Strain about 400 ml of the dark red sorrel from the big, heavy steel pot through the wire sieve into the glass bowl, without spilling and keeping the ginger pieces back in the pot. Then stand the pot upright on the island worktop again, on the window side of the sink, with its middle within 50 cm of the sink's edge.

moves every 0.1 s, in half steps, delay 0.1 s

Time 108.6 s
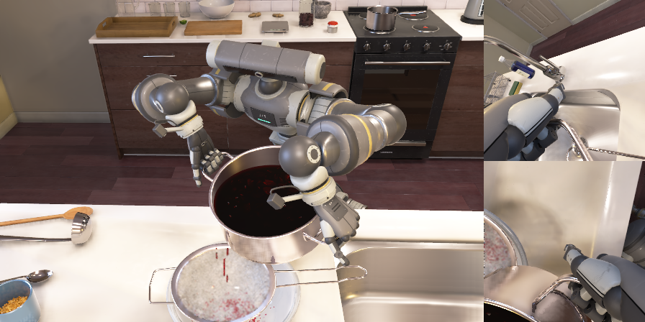C534 R484641448573534440485593535000t545584565i520540548m504538545r489536542l477535546e429632534 L540651399503598520426489566000t546416565i520461548m504462545r490463544l476464549e576619463

R503486513l499500498 L502478509
R502484515 L503476513
L503478511
hold
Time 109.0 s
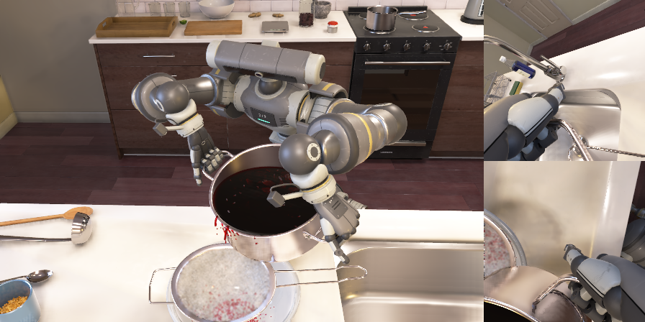C534 R485641449573534440485593535000t545584565i520540548m504538545r489536542l477535545e428632534 L540650399503598520426489566000t546416565i520461548m504462545r490463544l476464549e576619463

hold
hold
Ll499500498
hold
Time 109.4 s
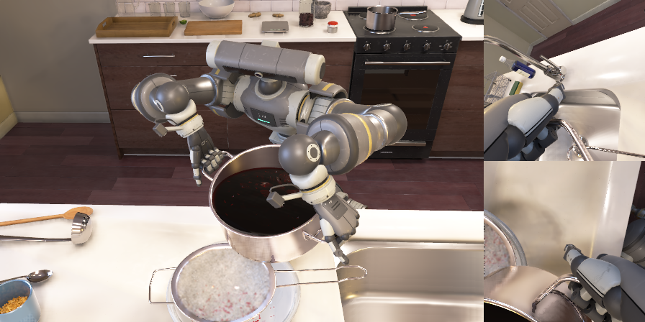C534 R484641448573534440485593535000t545584565i520540548m504538545r489536542l477535545e428632534 L540650399503598520426489566000t546416565i520461548m504462545r490463544l476465549e577619463

hold
R500490508 Lr499499497
hold
hold
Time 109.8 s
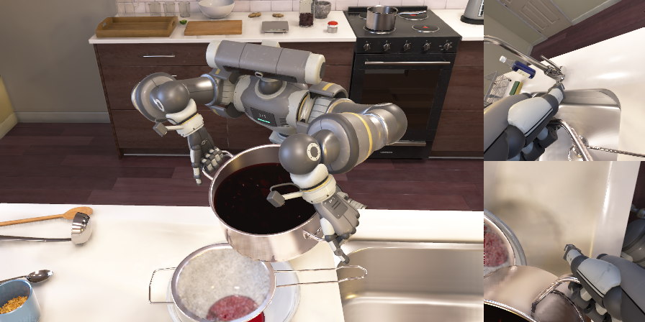C534 R484641448572534440485593535000t545584565i520540548m504538545r489536542l477535545e428632534 L540650399503598520426489566000t546416565i520461548m504462545r490463544l476465548e577619463

hold
R500486508506498501500 L501480504
R497488503 L498482501501500496500l500500498
R496490501508500502500 L498484500501500494500
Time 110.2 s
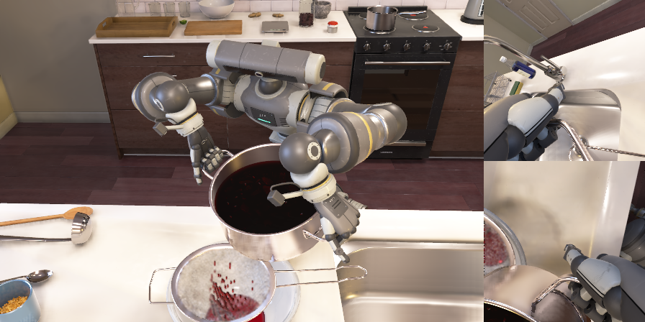C534 R485641448573534441486593535000t545584565i520540548m504538545r489536542l477535545e428632534 L540650399503598520426489566000t546416565i520461547m504462545r489463544l476465548e576619463

R496490501508500500500 L498484500
R499488504 L500482500501498496500
R499488506506500501500 L500482502
R499490506 L499484504501500496500
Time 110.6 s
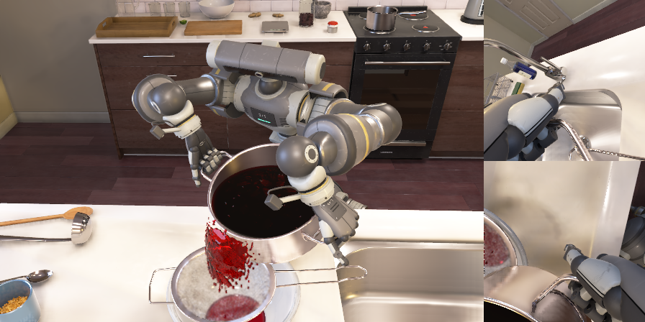C534 R484641447574534441487592537000t545584565i520540548m504538545r489536542l477535545e430632533 L539650398505598522426489566000t546416565i520461547m504462545r489463543l477465547e573618463

hold
Ll499500498
hold
hold
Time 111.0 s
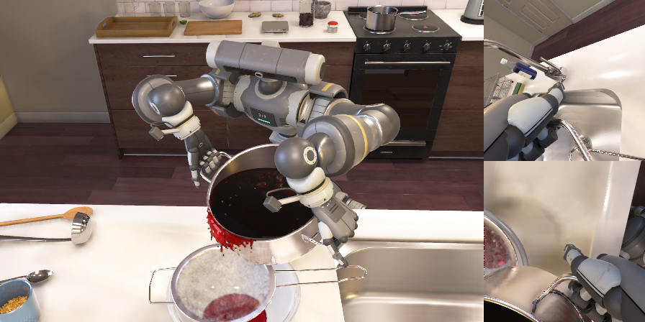C534 R484641446574534441488592537000t545584565i520540548m504538545r489536542l477535545e430633532 L539650398506597522426489566000t546416565i520461548m504462545r489463543l477465547e572619462

hold
R500488508505500503500 L501484504
R500488508506500501500 L501482504
R500486508506500501500 L501480504501498496500
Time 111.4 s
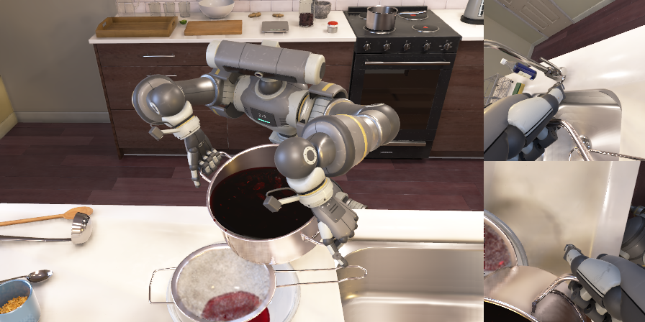C534 R484641446574534441488592538000t545584565i520540548m504538545r489536542l477535545e430632532 L539650397506597522426489566000t546416565i520461547m504462545r489463543l477465547e572619462

R497486505506500501500 L499480504
L497482503501500496500
R498488508506500501500
hold
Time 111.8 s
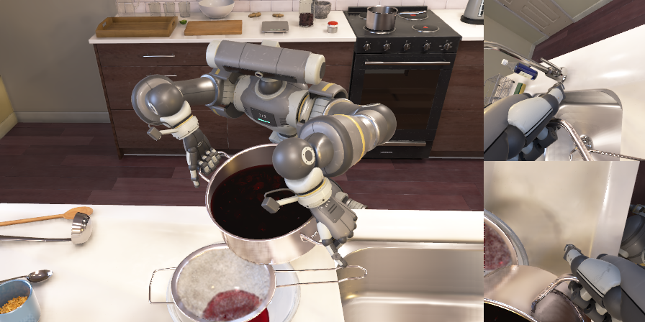C534 R483640446574533441489592538000t545584565i520540548m504538545r489536542l477535545e431632532 L538649397507597523426490566000t546416565i520461547m504462545r489463543l477465547e570618462

Rl499500498
hold
hold
hold
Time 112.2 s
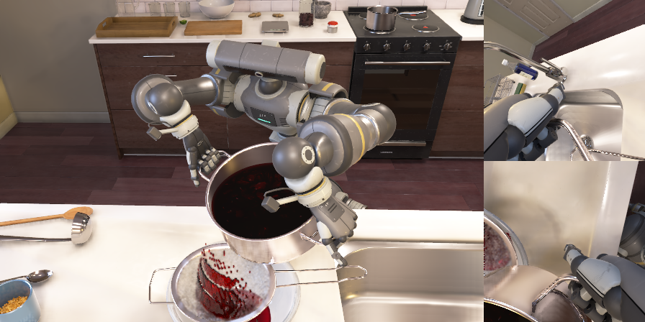C534 R483640446574533441489592539000t545584565i520540548m504538545r489536542l476535545e431632532 L539649397507597523426490566000t546416565i520461547m504462545r489463543l477465547e570618462

hold
R502488509503498505500
Rr500501498 L501482504498498500500
hold
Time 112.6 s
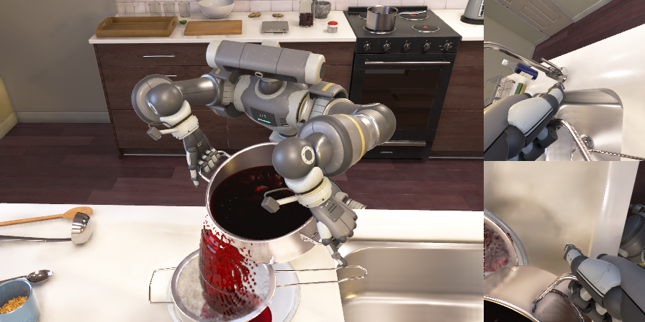C534 R483640446574534442489592538000t545584565i520540548m504538545r489536542l476535544e431632532 L539649397507597524426490566000t546416565i520461548m504462545r489463543l477465546e570618462

R498490508 L499484504498500500500
Ll499500498
hold
hold
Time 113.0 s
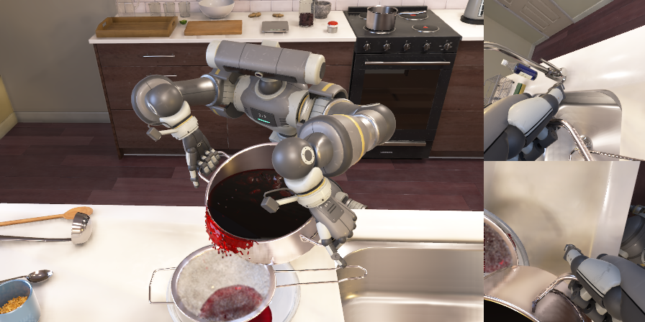C534 R483640446574534442489592538000t545584565i520540548m504538545r489536542l476535544e431632532 L538649397507597523426490566000t546416565i520461548m504462545r489463543l476465546e570618462

hold
R500490508 Lr500499497
L502484507
hold
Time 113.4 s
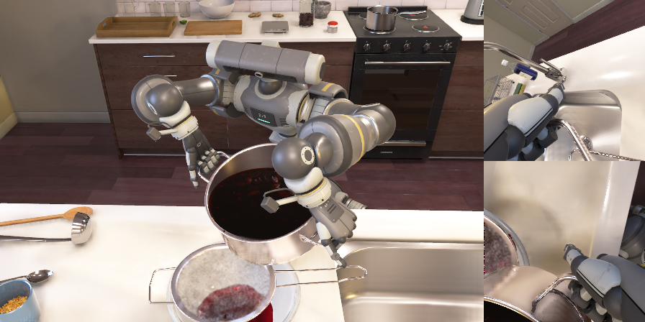C534 R483640446574534442488592538000t545584565i520540548m504538545r489536542l476535544e431632532 L538649397507597523426490566000t546416565i520461547m504462545r489464543l476465546e570618462

Rr500502498
hold
hold
hold
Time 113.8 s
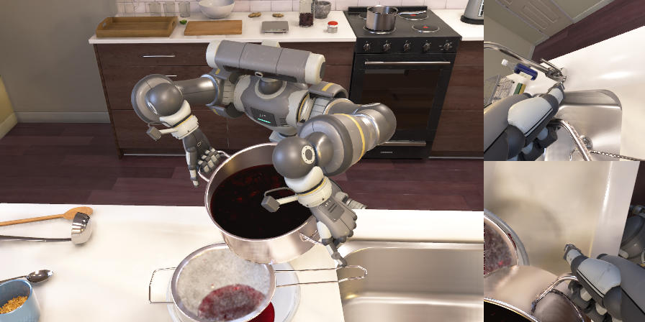C534 R483640446574534442488592538000t545584565i520540548m504538545r490536542l476535544e431632532 L538649397507597523426490566000t546416565i520461547m504462545r489464543l476465546e570618462

hold
hold
R500488508 L501484504
hold
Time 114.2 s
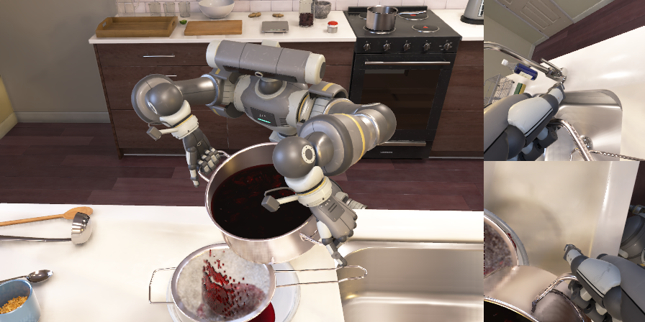C534 R483640446574534442488592538000t545584565i520540548m504538545r490536542l476535544e431632532 L538649397507597523426490566000t546416565i520461547m504462545r489464542l476465546e570618462

R500488508
R500488508
L500482506
hold
